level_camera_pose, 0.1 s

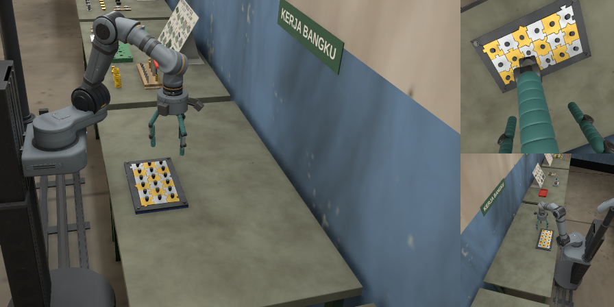R -143 900 1523, -1 100 0, -60 -1 80, 111. Base. Camera 1074, 3 52 86, 100 -6 0
R464725631499600500440499580111 B500500500

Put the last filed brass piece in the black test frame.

R465725631499600501440499580128
